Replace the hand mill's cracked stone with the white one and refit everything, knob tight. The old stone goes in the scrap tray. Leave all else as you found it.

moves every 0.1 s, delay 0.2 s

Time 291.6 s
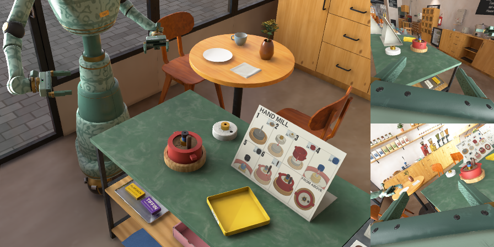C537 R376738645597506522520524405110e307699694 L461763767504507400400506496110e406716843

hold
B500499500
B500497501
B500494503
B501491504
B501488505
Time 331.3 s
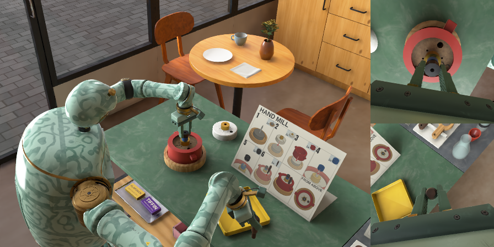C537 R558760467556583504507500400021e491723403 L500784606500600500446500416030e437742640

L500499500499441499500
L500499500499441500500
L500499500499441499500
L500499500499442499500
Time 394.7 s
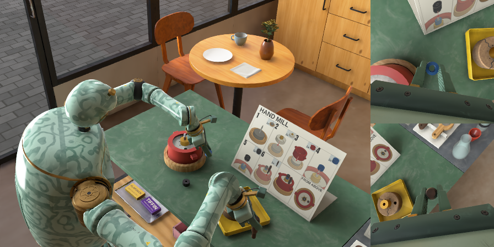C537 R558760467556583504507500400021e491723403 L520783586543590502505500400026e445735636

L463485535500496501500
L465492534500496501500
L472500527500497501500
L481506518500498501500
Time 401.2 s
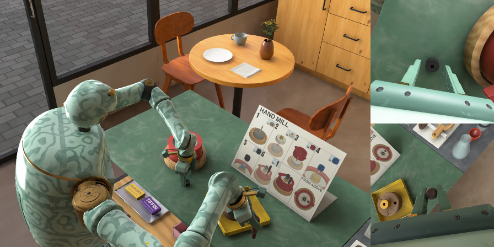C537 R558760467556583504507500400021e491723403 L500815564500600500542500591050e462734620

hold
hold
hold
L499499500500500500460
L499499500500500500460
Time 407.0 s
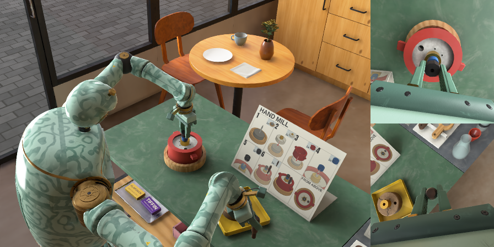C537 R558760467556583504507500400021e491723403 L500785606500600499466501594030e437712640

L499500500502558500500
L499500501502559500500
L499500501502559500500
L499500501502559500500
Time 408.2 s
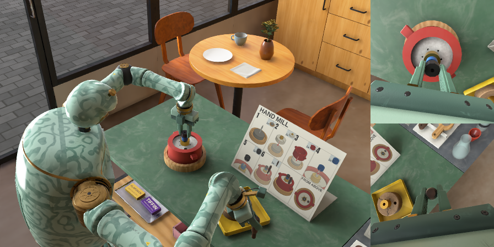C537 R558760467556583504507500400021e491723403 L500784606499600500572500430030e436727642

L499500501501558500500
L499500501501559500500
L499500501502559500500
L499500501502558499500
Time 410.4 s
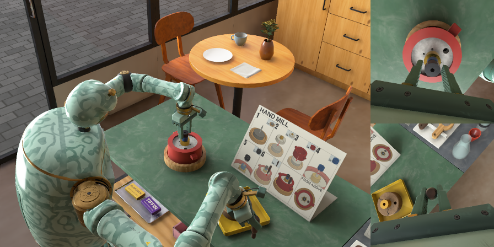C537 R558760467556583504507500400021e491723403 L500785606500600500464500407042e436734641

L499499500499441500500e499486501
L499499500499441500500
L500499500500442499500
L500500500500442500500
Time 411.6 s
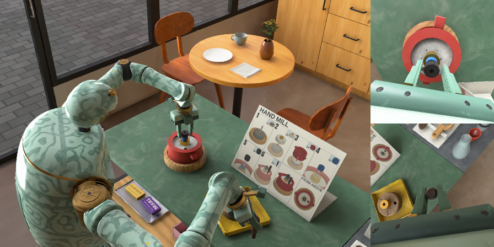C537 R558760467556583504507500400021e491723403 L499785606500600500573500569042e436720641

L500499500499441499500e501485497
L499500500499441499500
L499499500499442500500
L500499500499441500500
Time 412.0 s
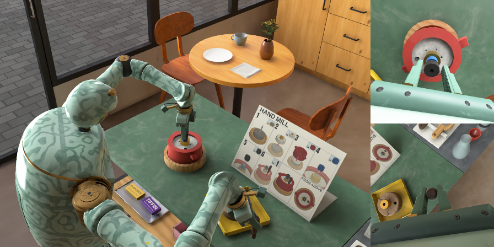C537 R558760467556583504507500400021e491723403 L499785606500600500492500600042e436714640

L500499500499442500500
L499499499499442499500
L499499499499442499500
L500499500499441499500e502485493
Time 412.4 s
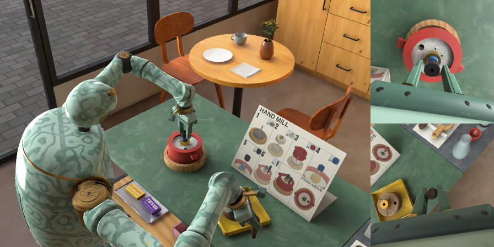C537 R558760467556583504507500400021e491723403 L499785606500600500424500565042e437709639

L500499500499441500500
L500499500499442500500
L499500499499446499500
L499500500499466499500
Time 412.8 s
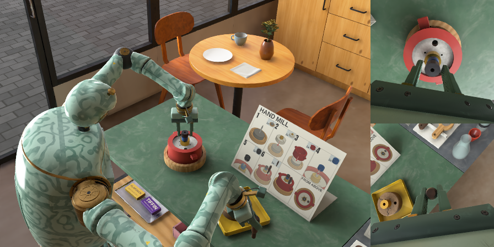C537 R558760467556583504507500400021e491723403 L499785606500600500402500481042e438702636

hold
L500499500500499500500
hold
L499499500500500500460
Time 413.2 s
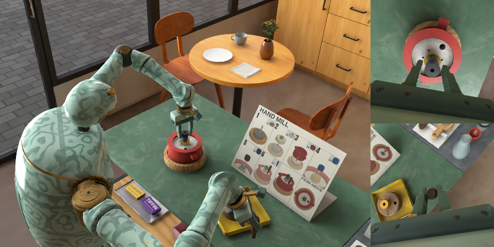C537 R558760467556583504507500400021e491723403 L499785606500600500412500452042e438700635

L499500500500500500460
L499500500500500500467
hold
L500500500500505500500
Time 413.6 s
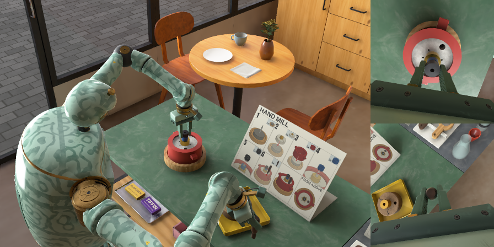C537 R558760467556583504507500400021e491723403 L499785606500600500412500452030e438700635

L500500500501525500500
L500500500501547500500
L500500500501557500500
L500500500502558500500
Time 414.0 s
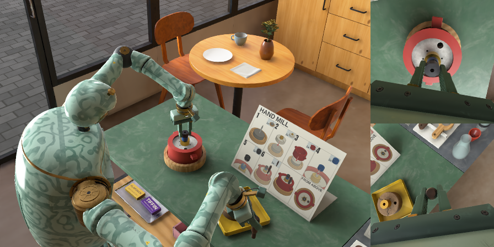C537 R558760467556583504507500400021e491723403 L499785606500600499401500488030e438704637

L499500500502558500500e499511504
L499500500502559500500
L499500500502559500500
L499500500501558500500
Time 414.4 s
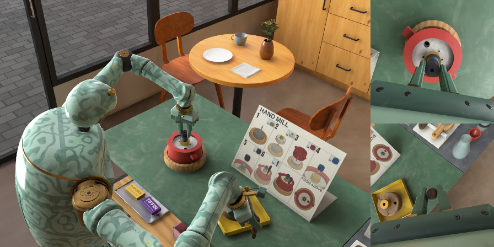C537 R559760467556583504507500400021e491723403 L499785606500600500429500570030e437709639

L499500500501559500500
L499500500502559500500
L499500501502558500500
L499500501502558500500
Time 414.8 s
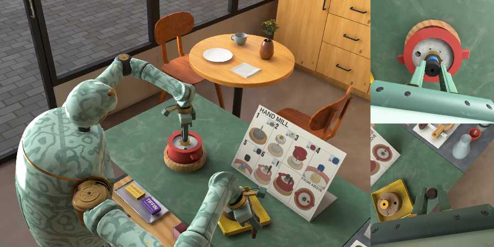C537 R558760467556583504507500400021e491723403 L500785606500600499521501598030e436715641

L499500501502559500500e500507501
L499500501503559500500
L499500501503558499500
L499500501502558499500
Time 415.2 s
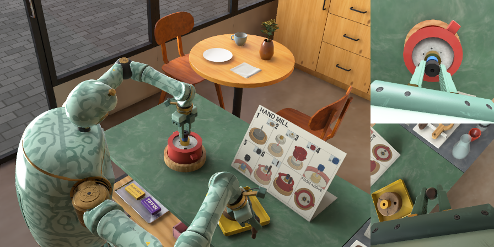C537 R558760467556583504507500400021e491723403 L500785606499600499584501554030e436720641

L499500501502558499500
L499500501502559499500
L499500501502559499500
L499500501502558499500
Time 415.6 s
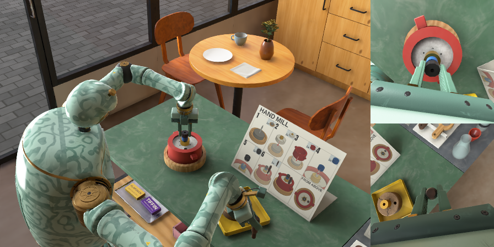C537 R558760467556583504507500400021e491723403 L500785606499600499595501468030e436725642

L500500501502559499500
L500500501501558499500
L499500501501558500500e499508500
L499500501501559500500
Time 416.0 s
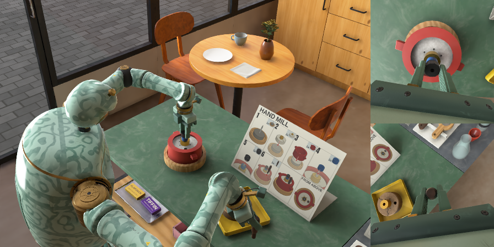C537 R558760467556583504507500400021e491723403 L500785606499600499524500403030e436730642

L499500501501559500500
L499500501502558500500
L500500501502558499500
L500500500502555499500
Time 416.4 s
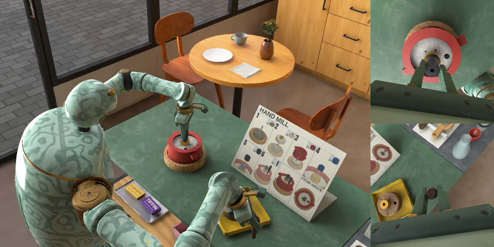C537 R558760467555583504507500400021e491723403 L500785606499600499439499421030e436734641

L499500500501534499500
L499500500501512499500
hold
hold
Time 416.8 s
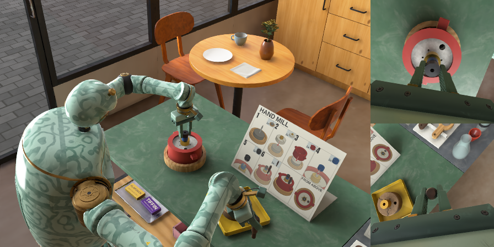C537 R558760467556583504507500400021e491723403 L500785606499600499412499453030e436737641

L499500501501499499512
hold
hold
L500499499
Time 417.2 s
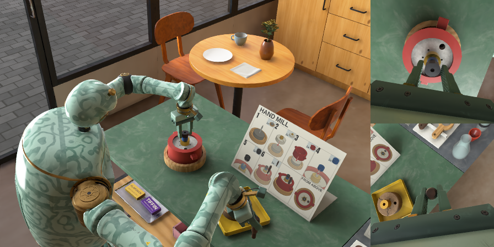C537 R558760467556583504507500400021e491723403 L500785606500600500412500452042e436738641

L500499499500496500500
L500499499500475500500
L500499500500453500500
L500499500500444499500
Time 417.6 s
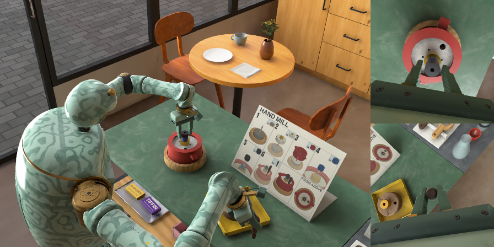C537 R558760467556583504507500400021e491723403 L500785606500600500428500431042e436737641

L499499500499441499500
L499499500499441499500
L500500500499441499500e500486501
L500500500499442500500
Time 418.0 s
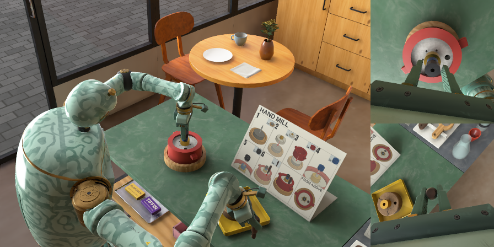C537 R558760467556583504507500400021e491723403 L500785606500600500508500400042e436732642

L499499500499442500500
L499499500499441499500
L499499500499441499500
L500499500499441500500
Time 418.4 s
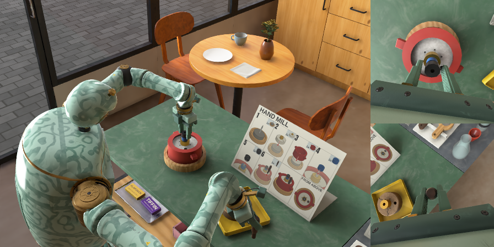C537 R558760467556583504507500400021e491723403 L500785606500600500583500444042e436727642

L500499500499442500500
L500499500499442500500
L499499500499442500500e502487498
L499499499499441500500
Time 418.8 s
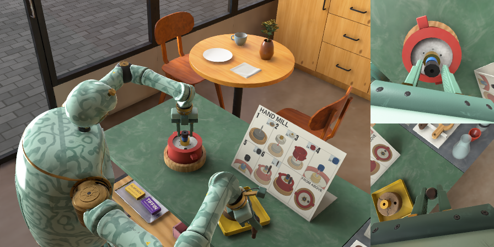C537 R558760467556583504507500400021e491723403 L500785606500600500595500530042e436723642

L499499499499441500500
L500500500499442500500
L500500500499442499500
L499499500499442499500
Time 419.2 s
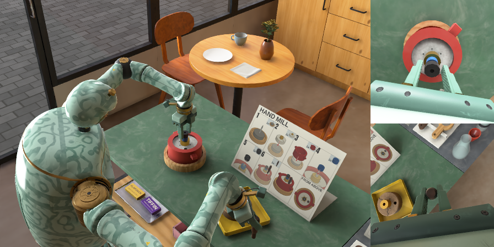C537 R558760467556583504507500400021e491723403 L500785606500600500536500593042e436717641

L499499500499442500500e502485496
L500499499499442500500
L500499499499442500500
L499500500499442499500
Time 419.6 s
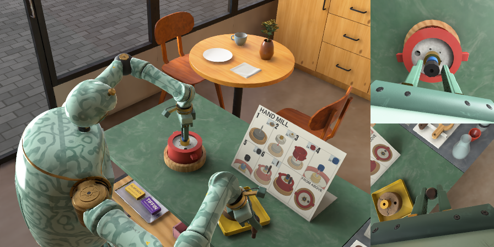C537 R558760467556583504507500400021e491723403 L500785606500600500459500591042e437711639

L500499500499441499500
L500499500499442500500
L499499500499442500500
L499499500499441499500e502484493
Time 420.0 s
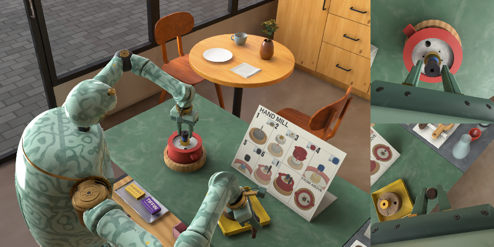C537 R558760467556583504507500400021e491723403 L500785606500600500403500525042e438706638

L499499499499446499500
L500499500499467500500
L500499500500488500500
hold
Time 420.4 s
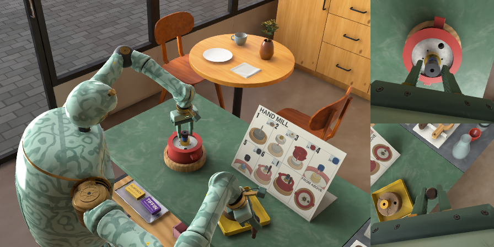C537 R558760467556583504507500400021e491723403 L499785606500600500411500454042e439701635

hold
L499500500500501500494
hold
L500499500500500500494
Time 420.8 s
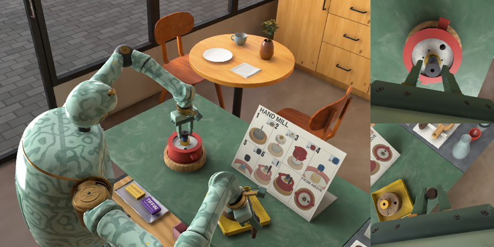C537 R558760467556583504507500400021e491723403 L499785606500600500412500452036e439701635

hold
L500499500500500499494
hold
L500499500500504500500
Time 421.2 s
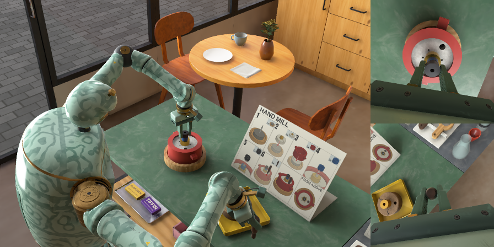C537 R558760467556583504507500400021e491723403 L499785606500600500412500452030e439701635

L500499500501524500500
L500499500501545500500
L500499500501554500500
L500499500501555500500
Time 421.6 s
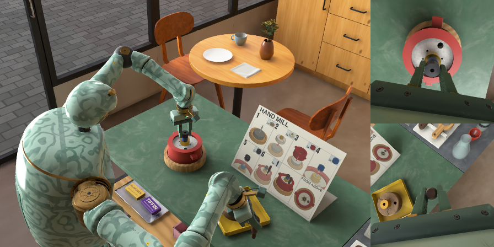C537 R558760467556583504507500400021e491723403 L499785606500600500401500486030e438704636

L500499500501556500500
L499499500501556500500e498510504
L499499500502556500500
L499499500502556500500
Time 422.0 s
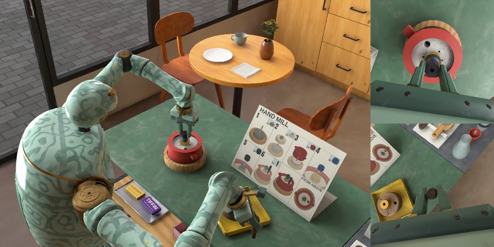C537 R558760467556583504507500400021e491723403 L500785606500600499432500573030e437709639

L499499500501556500500
L499499500501556500500
L499499500502556500500
L499499501502555500500
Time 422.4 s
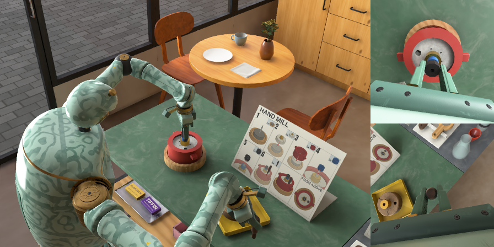C537 R559760467556583504507500400021e491723403 L500785606500600499500501600030e436715640

L499499501502555500500
L499499501502556500500e500508501
L499499501502556500500
L499499501502555500500
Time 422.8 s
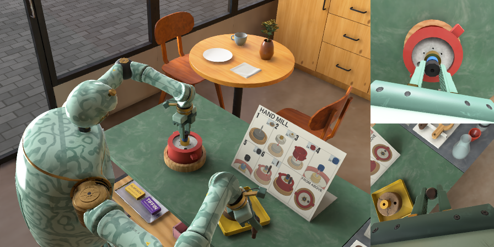C537 R558760467556583504507500400021e491723403 L500785606499600499582501557030e436720641

L499499501502555499500
L499499501502556499500
L500499501502556499500
L500499501502556499500e500506500
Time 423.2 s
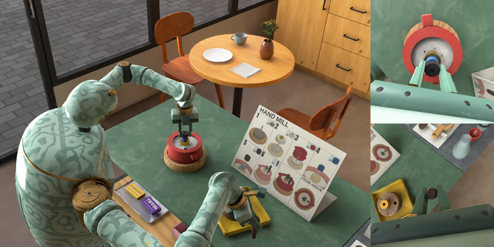C537 R558760467556583504507500400021e491723403 L500785606499600499599501486030e436725642

L500499501502556499500
L500499501501556499500
L500499501501555500500
L500499501502555500500
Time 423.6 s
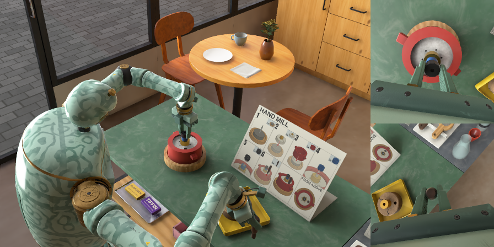C537 R558760467556583504507500400021e491723403 L500785606500600499554500416030e436728642

L500499501501556500500
L500499501501556500500
L500499500501556500500
L500499500501555500500
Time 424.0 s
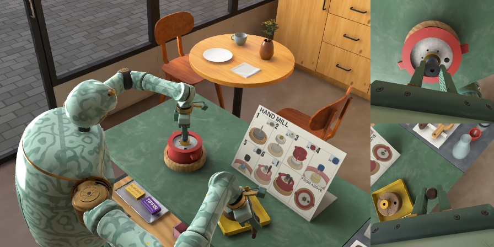C537 R558760467556583504507500400021e491723403 L500785606499600499473499404030e436733641

L500499500502549499500
L500499500502542499500
L500499500501536500500
L500499499501529500500e503528493
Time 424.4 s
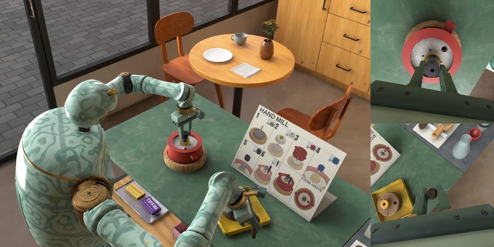C537 R558760467556583504507500400021e491723403 L500785606500600500411499454030e436738641

L499500500501517500500e503531491
L499500500500507500500
hold
hold
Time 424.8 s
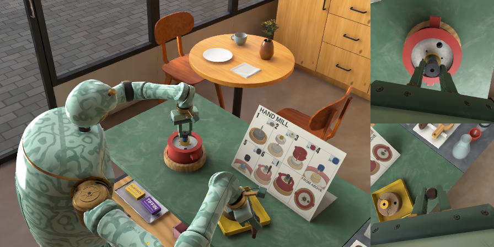C537 R558760467556583504507500400021e491723403 L500785606500600500404500473031e437746638

L499500500500501500529
hold
hold
hold
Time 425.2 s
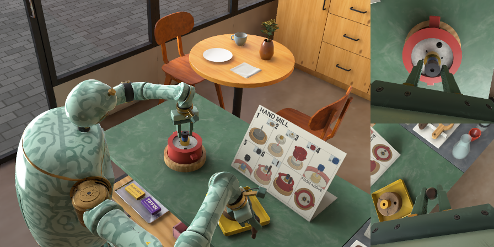C537 R558760467556583504507500400021e491723403 L500785606500600500404500473060e437746638

L500499499
L500495499
L499489500
L499484500
R499499501500499500500 L500480500
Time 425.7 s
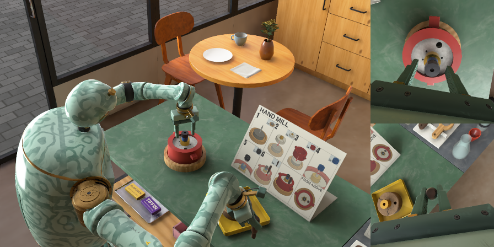C537 R558760467556583504507500400021e491723403 L500783606500600500404499474060e437745639

R495499510500497500500 L499480501500498499500
R490498522500494500500 L499482504501496499500
R484497535500491499500 L498484510501490499500
R480496544500488500500 L497484515502484497500
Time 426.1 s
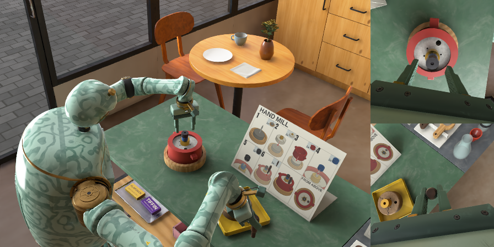C537 R556760472555583507512500401021e492723405 L500775607501600501404501471060e438739640

R478496548500487500500 L496485520502479496500
R477496548500487500500 L496487523502476496500
R477497548501486500500 L496489523502475495500
R478496549501486500500 L497490523502475494500
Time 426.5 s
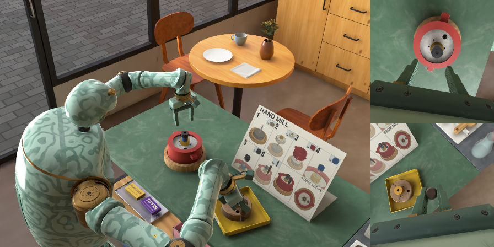C537 R547759492554583516530499405021e499722414 L499769615505600505418506444060e433734643

R477496548500487500500 L496492524501476494500
R477497549500487500500e514493531 L496492524501476494500
R477497548501487501500e512494532 L496493524501476494500
R477497548501486501500e511498535 L496493523501475494500
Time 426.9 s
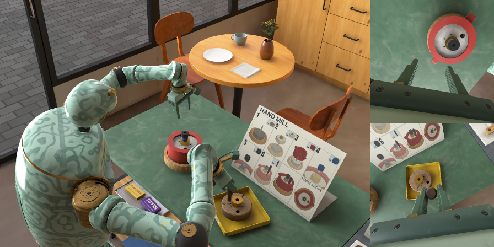C537 R539757511550583526547499412021e506720427 L498765624510599509441513420060e427731646

R477497548501486500500 L496494523500475493500
R477497548501487499500 L496495523500476493500
R477498548500487500500 L496495524500476492500
R477498548500486500500 L496495523499476492500
